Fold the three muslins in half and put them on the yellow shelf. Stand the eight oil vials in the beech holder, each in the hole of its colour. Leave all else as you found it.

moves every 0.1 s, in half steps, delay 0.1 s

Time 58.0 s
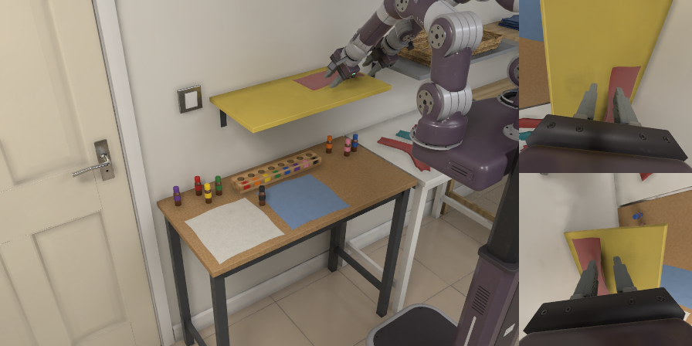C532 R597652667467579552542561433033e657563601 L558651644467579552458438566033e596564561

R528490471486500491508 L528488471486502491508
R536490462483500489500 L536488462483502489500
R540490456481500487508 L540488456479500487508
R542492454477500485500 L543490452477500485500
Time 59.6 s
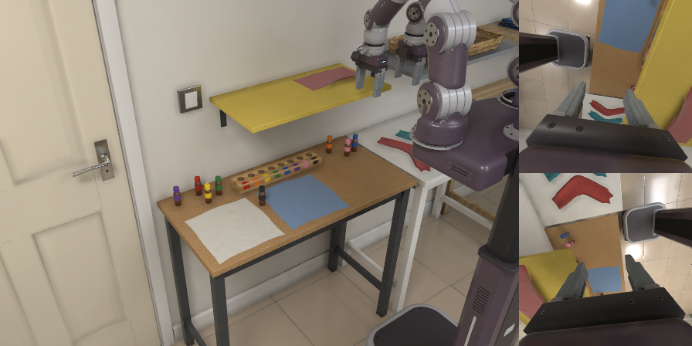C532 R624651637499600500553500415069e662549600 L585650614500600500447500585069e599551560

R502498496498500498504 L502498496498500498504
hold
R502498498500500500497 L502498498500500500497
hold
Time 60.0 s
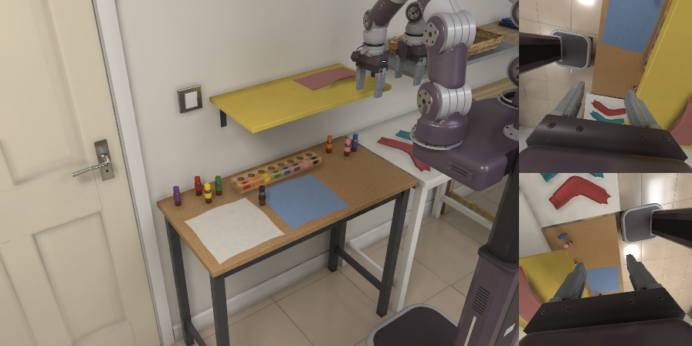C532 R624651637500600499553499415070e662549600 L585650613501600499447501585070e599551560

hold
hold
B500503500
B500511500
B500523500
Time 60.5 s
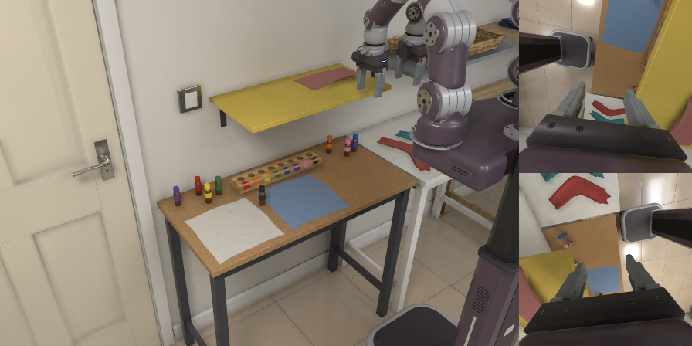C532 R624651637500600499553499415070e660549599 L585650613500600499447501585070e598551559

B500535500
B500545499
R490498491 L490500491 B500553499
B501560499
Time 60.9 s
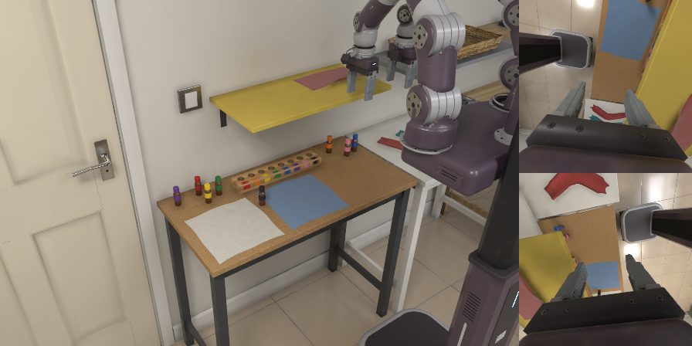C532 R610651628500600499553499415070e644549589 L571650604500600499447501585070e582551549

B501563500
B500565500
B500564499
B500561499
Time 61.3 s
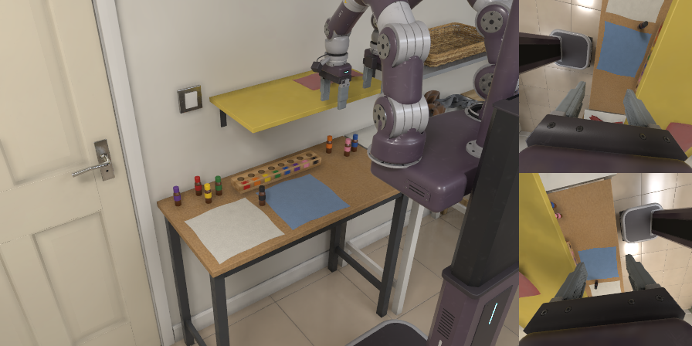C532 R586652613500600499553499415070e621549574 L547650590500600499447501585070e558551535

B500554500
B500547500
B500537499
B500526499
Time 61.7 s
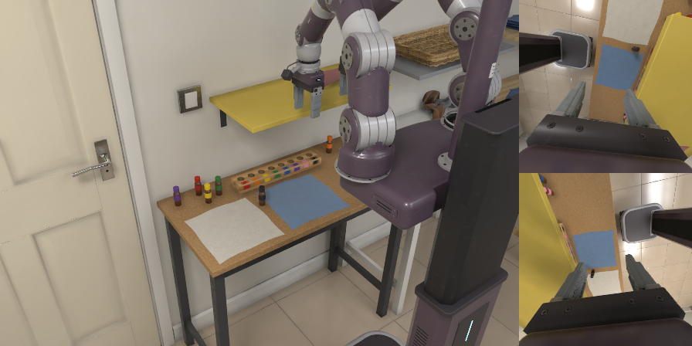C532 R567651600501600499553499415070e604549563 L527650577501600500447501585070e541551524

B500514500
hold
hold
hold
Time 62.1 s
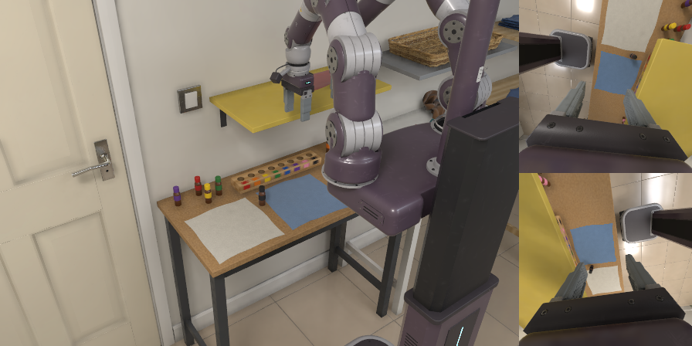C532 R563652598500600499553499415070e601549561 L524650575501600499448501585070e538551522

hold
hold
hold
R500502498 L500502498
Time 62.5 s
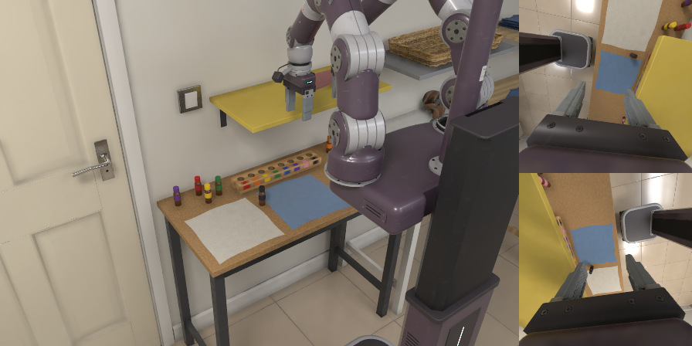C532 R563652598500600499553499415070e601549561 L524650575500600499447501585070e538551522

R502510498e500512500 L502510498e500512500
R504518498e500522500 L504518498e500522500
R502524498e502528500 L502524498e500528500
R500530498e500534500 L500530498e500534500
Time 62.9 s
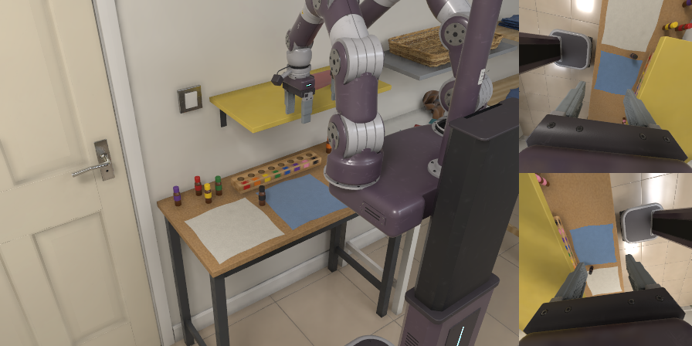C532 R563655598500600499553499415070e601553561 L524653575500600499447501585070e538555522

R500540498e500542502 L500540498e500542502
R502546498e498544502 L500546498e500544502
R502552498e496546506 L502552498e498546506
R502546498e498544502 L502546498e500544504
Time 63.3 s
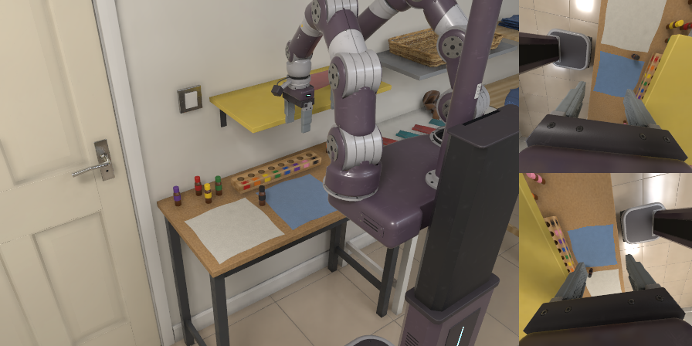C532 R563664598500600499553499415070e600562562 L524663575500600499447501585070e538565523

R500542498e500544500 L502542498e500544500
R500540498e500544500 L500540498e500544500
R502542498e500544500 L500542498e500544500
R500540498e500542500 L500542498e500544500
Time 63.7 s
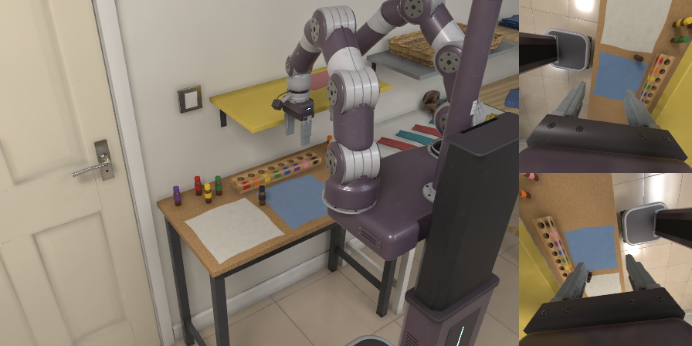C532 R563674598500600499553499415070e600572562 L524673575500600499447501585070e538574523

R500542498e498544502 L502542498e500544500
R500538498e500542500 L502538498e500540500
R502540498e500542500 L502540498e500540500
R502540498e500542500 L500540498e500542500
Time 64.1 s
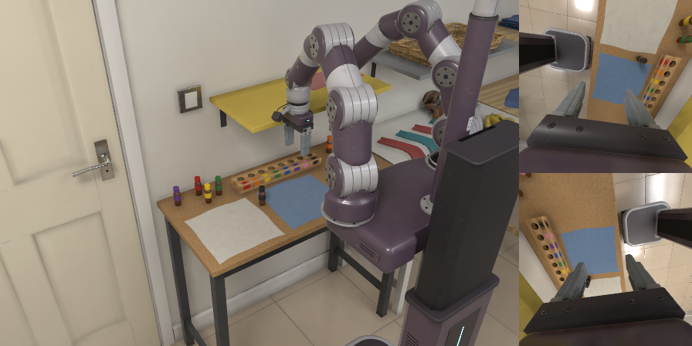C532 R563683598500600499553499415070e600581562 L524682575500600499447501585070e538583523

R502540498e500542502 L500540498e500542500
R500540498e500542500 L500540498e500542500
R500542498e498544502 L502542498e500542502
R500540498e500542500 L502540498e500542502
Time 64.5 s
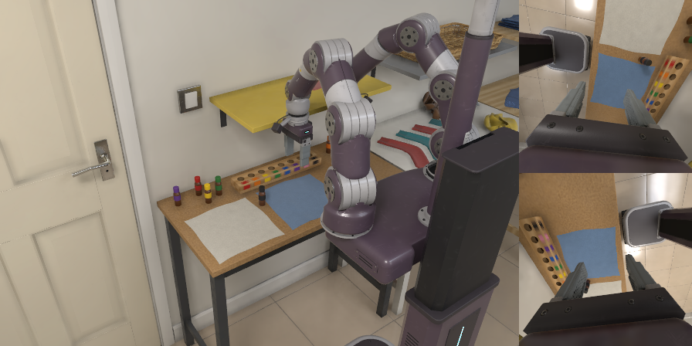C532 R563693598500600499553499415070e600590562 L524691575500600499447501585070e538593523

R502538498e500542500 L502538498e500542500
R502540498e500542500 L500540498e500542500
R502540498e500542500 L500538498e500542500
R500538498e500542500 L500538498e500542500
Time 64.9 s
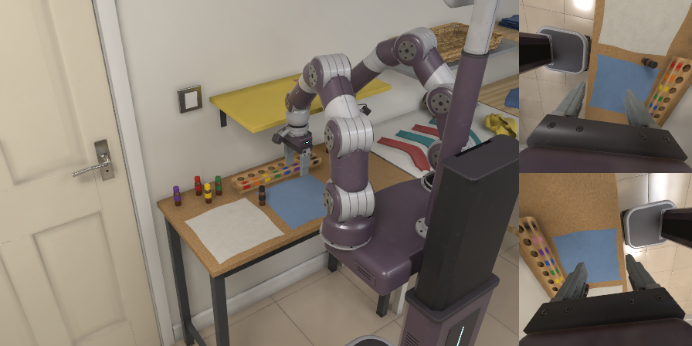C532 R563702598500600499553499415070e600599562 L524701575500600499447501585070e538602523

R500540498e500542500 L502540498e500542500
R500540498e498542502 L502542498e500544502
R502538498e500540502 L500540500e500542502
R502538498e500540500 L500538498e500540500
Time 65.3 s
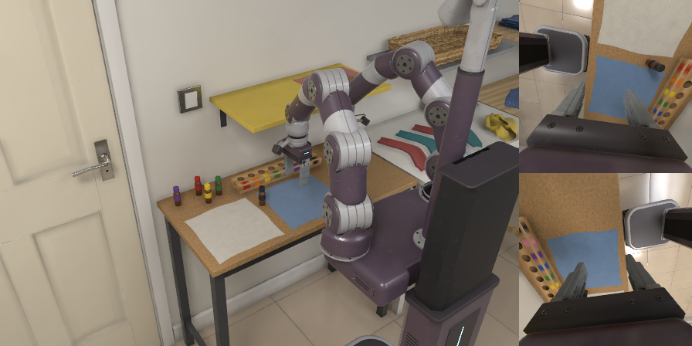C532 R563711598500600499553499415070e600608562 L524710575500600499447501585070e538611523

R500540500e500542502 L500538498e500540500
R500540500e498542502 L502538498e500542500
R500538498e500540500 L502536498e500540500
R502538498e500540500 L500538498e500540502
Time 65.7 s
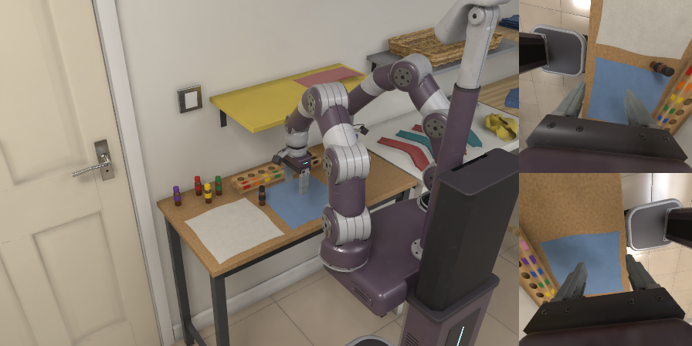C532 R563720598500600499553499415070e600617562 L524718575500600499447501585070e538620522

R502538498e500540500 L500540498e500542502
R500536498e500540500 L500536500e500540500
R500532498e502540498 L502532498e500538498
R500524498e504534496 L502526498e502534496
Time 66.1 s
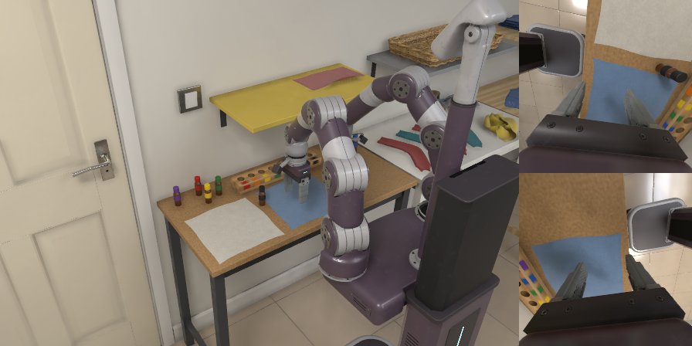C532 R563728598500600499553499415070e600626562 L524727575500600499447501585070e538628522

R502516498e502524498 L502516498e500524498
R502508498e500512500 L500508498e500512500
hold
hold
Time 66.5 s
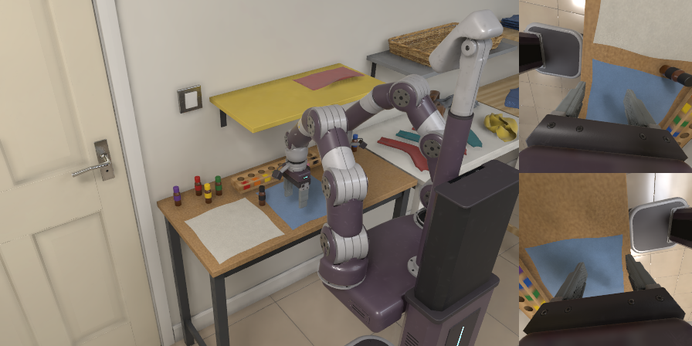C532 R563731598500600499553499415070e601629561 L524730575500600499447501585070e538631522

hold
R500506500 L500506502
R500514502500502500500 L498514504500502500500
R498526508500504500500 L495524510502504500500
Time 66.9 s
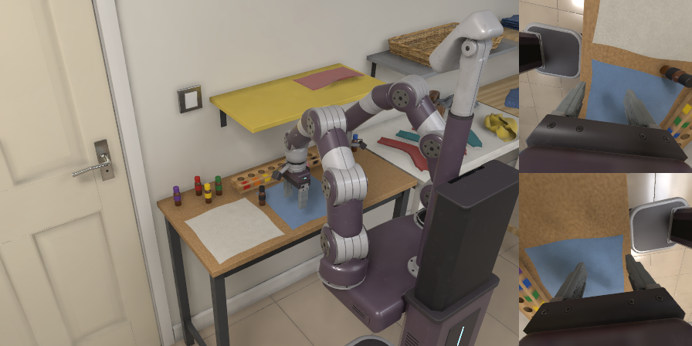C532 R563733599500600499552499415070e600629562 L524732576500600499448501585070e538632523

R495534514500504500500 L493532516
R491538518500504500500 L489538521502502502500
R489536521 L485538523502504502500
R487532525502502500500 L483532527
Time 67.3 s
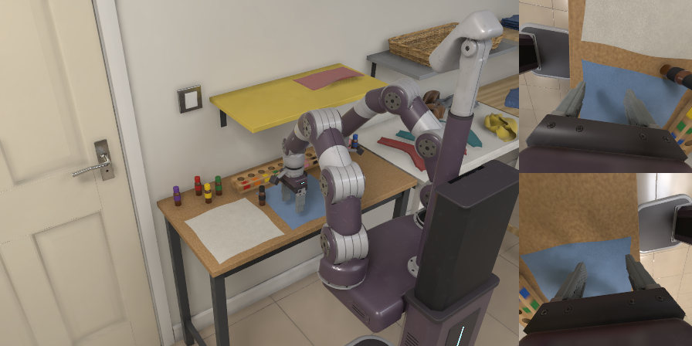C532 R561741603501600498550498413070e596634567 L521739580500600500450500587070e536637529

R484526529 L482528529
R480522533 L480524533
R478520537 L478520537
R478518535 L478518537
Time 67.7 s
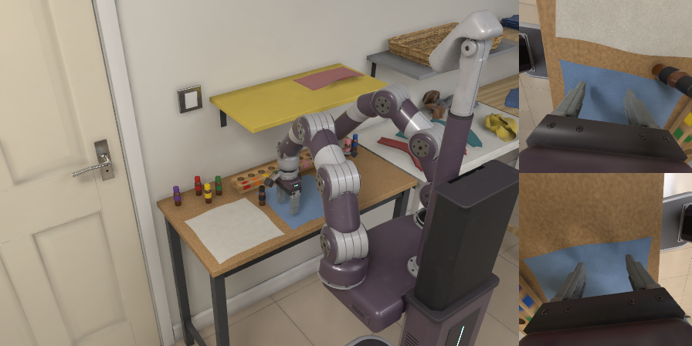C532 R557746610501600499549499413070e591641574 L517745588500600500451500587070e532644536

R482518531 L482518531
R487514521 L487512519
R491508512 L491508512
hold
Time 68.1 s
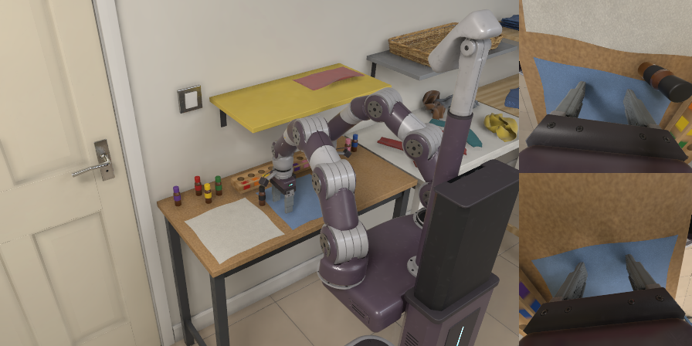C532 R554750615501600499550499413070e588645577 L514748593500600500451500587070e530648540

hold
hold
R500500498 L502500498
R500504500 L500502498
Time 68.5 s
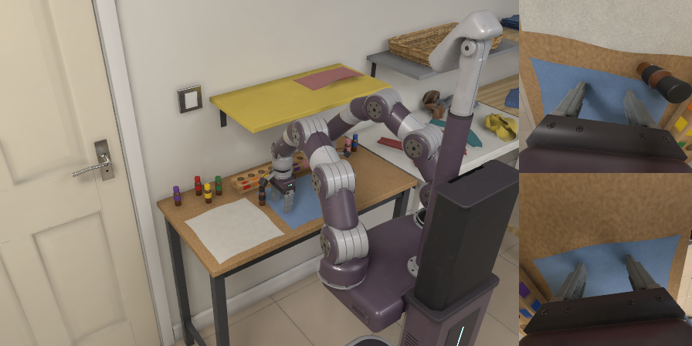C532 R554750615501600499550499413070e588645577 L514749593500600501451499587070e530648541

R502506500 L500504498
R502506498 L500506500
R500504498 L502506498
R500506498 L502504498
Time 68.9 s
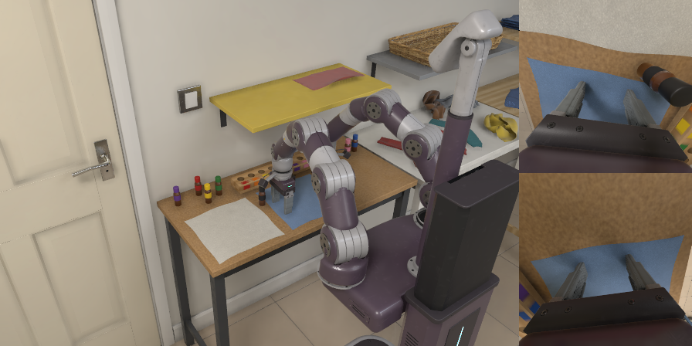C532 R554751616501600499550499413070e588646578 L514750593500600501451499587070e530649541

L500506498
hold
hold
hold
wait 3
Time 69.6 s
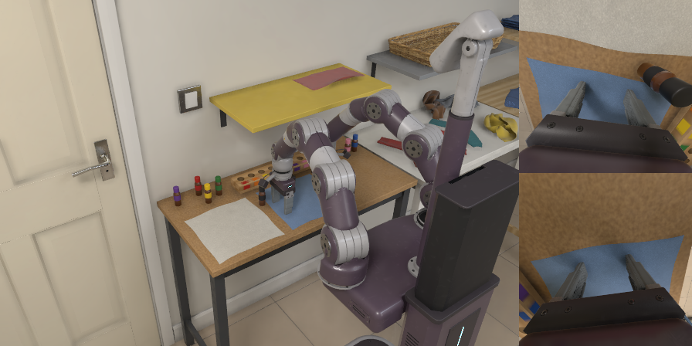C532 R554751616501600499550499413070e588646578 L514750593500600501451499587070e530650541

hold
R500504498 L500504498
hold
R500504498500500500494 L500504498500500500495
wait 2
L502506498500500500497
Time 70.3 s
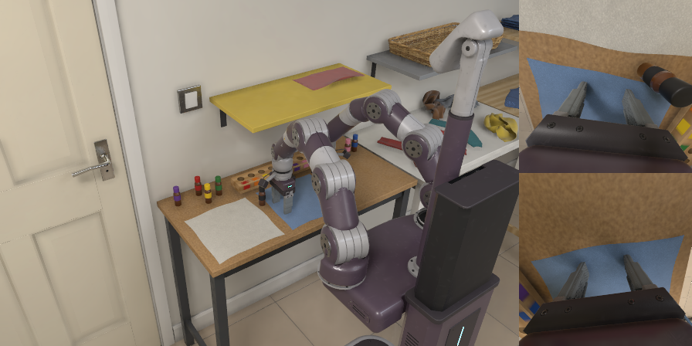C532 R554751616501600500550499413064e588646578 L514750593500600501451499587065e530650541

R500506498
L500504498
R500506498498500500495 L500504498500500498497
hold
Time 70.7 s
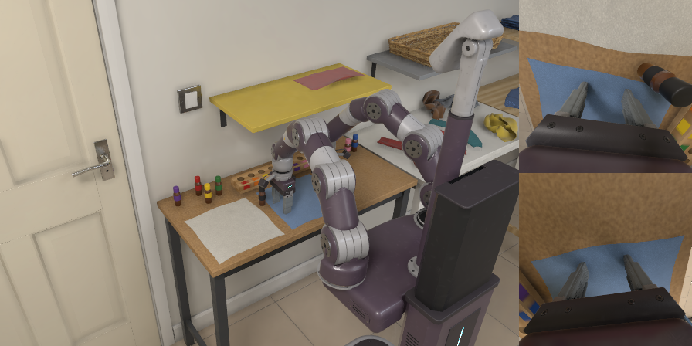C532 R554751616501600499550499413060e588646578 L514750593500600501451499587060e530650541

R502504496500500500497 L502506498500500500497
R502504496500500500490 L502506498500500500490
R502506496498500500497 L502506498500500500497
L500504498
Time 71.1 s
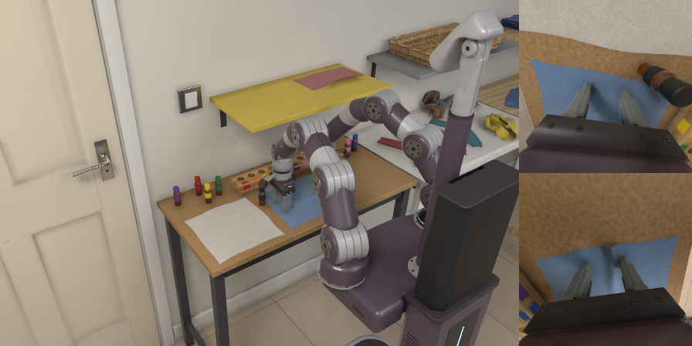C532 R554751616501600499549499413053e588646578 L514750594500600501451499587054e530650541

R500506498500500500496 L500504496500500500495
L502506496
R500504498
R500504498500500500497 L500506498500500500497
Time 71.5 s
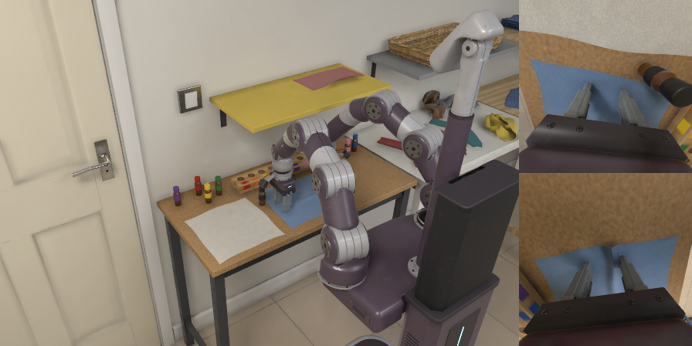C532 R554751616501600500549499413049e588646578 L514750593499600501451499587049e530649541

L500506498500500500490
R502506498
R502506498498500500496 L500504498500500500503
hold
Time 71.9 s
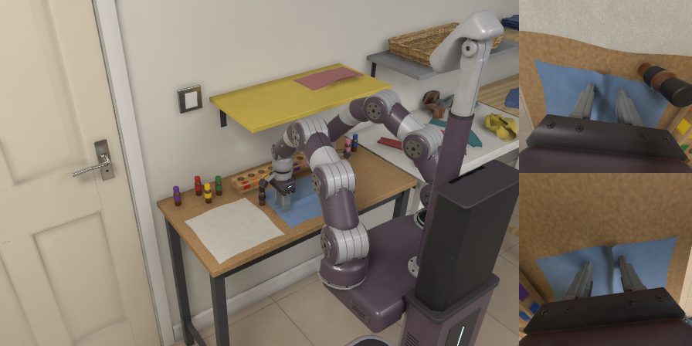C532 R554751616501600499549499413043e588646578 L514750593499600501451499587042e530649541

hold
R502506498500500500500
R502504498500500500495 L500506498500500500495
hold
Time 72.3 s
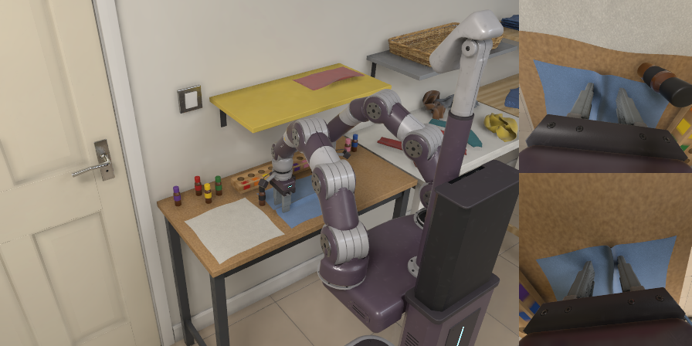C532 R554751616501600500549499413038e588646578 L514750593499600501451499587039e530649541

R500506498500500500497
hold
R500506498500500500497 L500504498500500500495
hold
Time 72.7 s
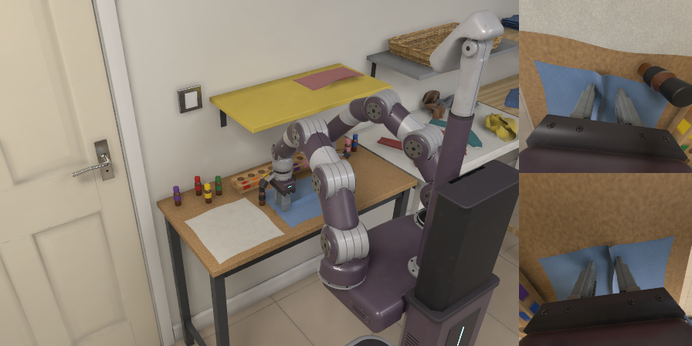C532 R554751616501600500549499413034e588646578 L514750593499600501451499587033e530650541

R500504498498500500497 L500506500500500500497
hold
R502506498500500500496 L500504498500500500496
hold
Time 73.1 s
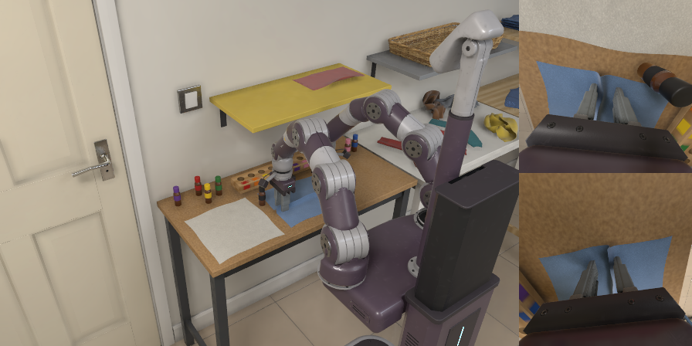C532 R554751616501600499549499413027e588646578 L514750593499600500451499587027e530650541

hold
hold
R502504496500500500494 L500506498500500500494
R502506496
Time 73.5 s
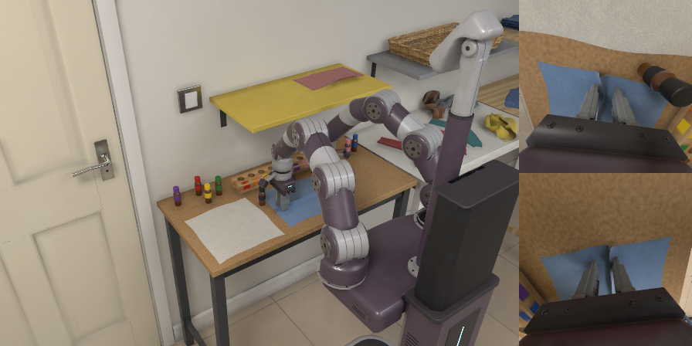C532 R554751616501600500549499413022e588646578 L514750593499600501451499587022e530650541

hold
hold
R500506498498500500495 L502504498500500500495
hold
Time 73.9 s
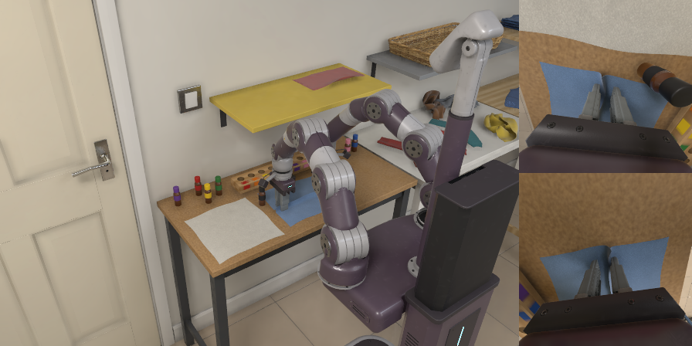C532 R554751615501600499549499413017e588646578 L514750593499600501451499587017e530650541

L500506498500500498497
R500504498500500500497
R500504498500500500493 L500504498500500500496
hold
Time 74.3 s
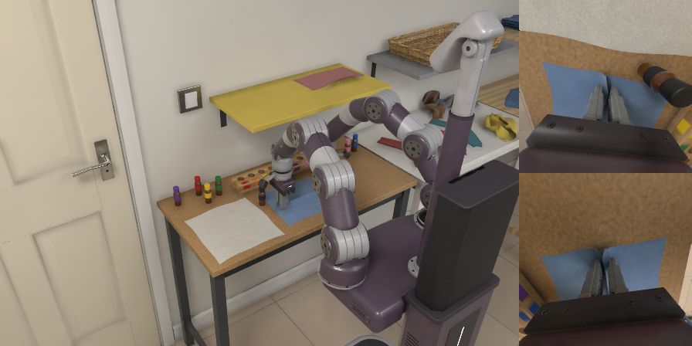C532 R554751615501600499549499413012e588646578 L514750593500600501451499587011e530650541

R502506500 L502506498
hold
R500506500500500500496 L500506498500500500497
hold
R502504498 L500504498
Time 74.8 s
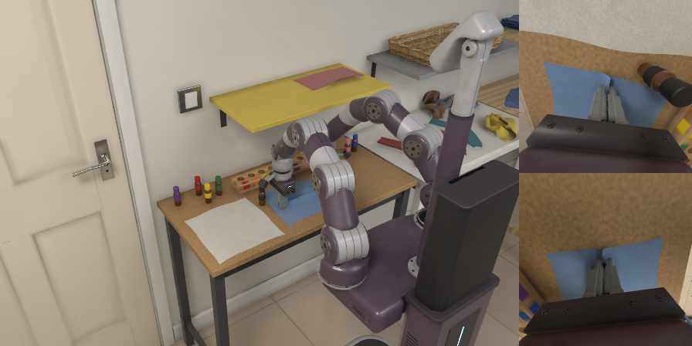C532 R554751616501600499549499413006e588646578 L514750593499600501451499587006e530650541

hold
R502506498500500500495 L500506498500500500495
hold
L500504498
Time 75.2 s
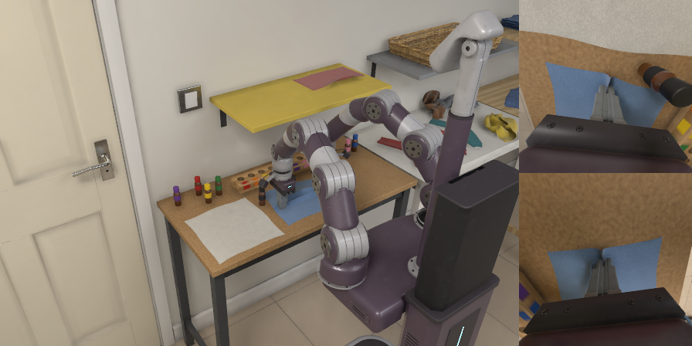C532 R554751616501600500549499413002e588646578 L514750593500600501451499587002e530649541

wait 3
L500506498
hold
hold
R502504498500500500500 L500504498
R502502498502500502500 L500502498502500500500
R502498498504500504500 L500498498504500502500
R502494498506500504500 L502494498506498504500
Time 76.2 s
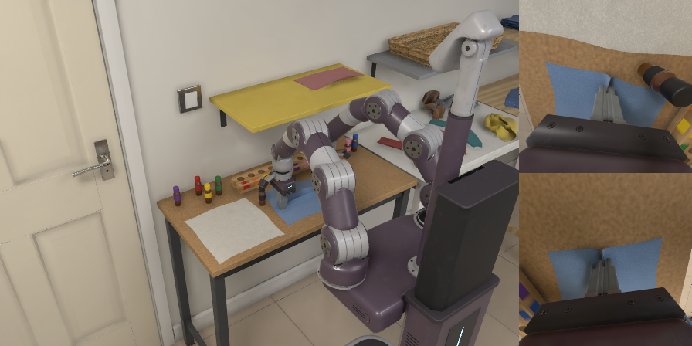C532 R554751616500600501549501413002e588645577 L514750593499600502451498587002e530649541

R504486496510500505500 L502486498510498507500
R502480496514498507500 L502480498512500507500
R502476496516498509500 L502476498514500507500
R502472498516500509500 L502472498514498509500
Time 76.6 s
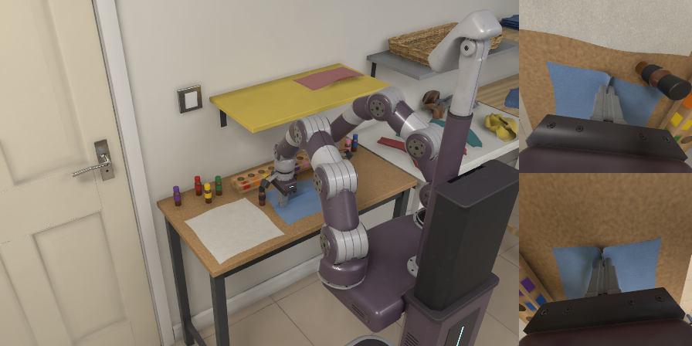C532 R554748615495600509550510414002e591641573 L514747593495599509450490586002e532644536

R504470498514500509500 L502470496514498509500
R504468496514498509500 L504470494514498509500
R504468496514498509500 L504468494512498509500
R504466494512498507500 L504464492512498507500
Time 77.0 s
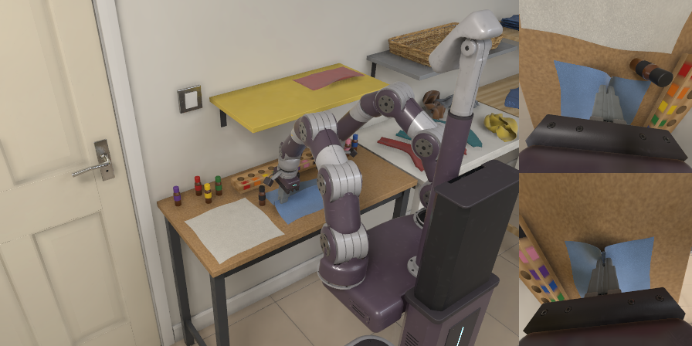C532 R555742615488597519549523416002e596635567 L515741593489597519450478584002e536639530

R504464494510498507500 L506464492510498507500
R504464494510496507500 L506464492510498507500
R506464494510498505500 L506464492510498507500
R506464494510498505500 L507464490508496506500
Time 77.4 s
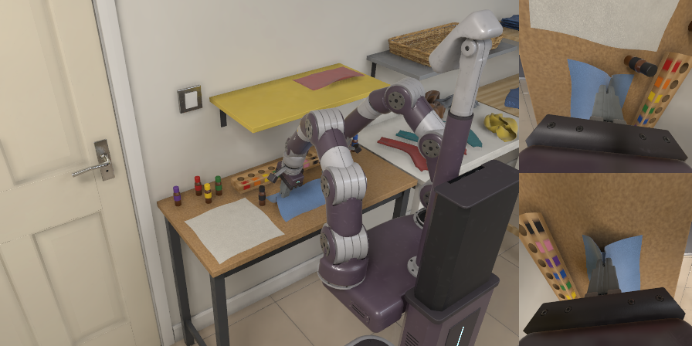C532 R555734614483595526550531419002e601630562 L516733591484595527450469581002e538633523

R504464492508498504500 L507464488508498506500
R506464492508500504500 L507464488508500504500
R506464492508500504500 L507466488506500504500
R507466490506500504500 L507466488506500504500
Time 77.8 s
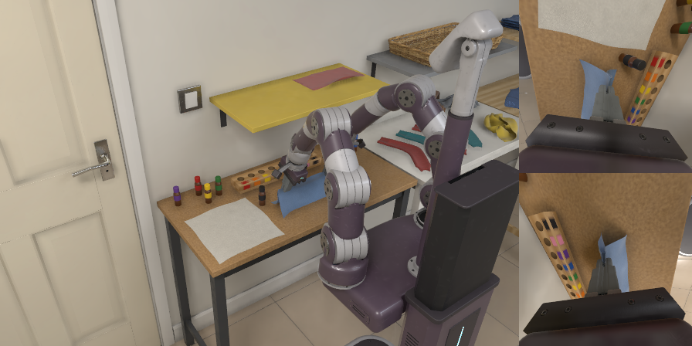C532 R557727613479592532549538422002e606626556 L517725589480592532451462578002e541629516

R507466488506500504500 L507466488506500504500
R507466486506500502500 L505464488506500504500
R507466488506500502500 L505466488504500504500
R507468488504500502500 L507468488504500502500
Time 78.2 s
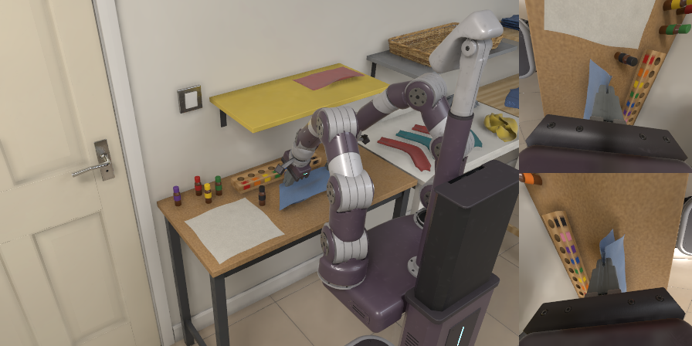C532 R558719610477590536548543424002e611623551 L518718587477590536452457577002e543626509

R507472488504500502500 L507474488504500502500
R507476490 L505476490
R506480492502500502500 L502480492502498502500
R504484494 L502484494
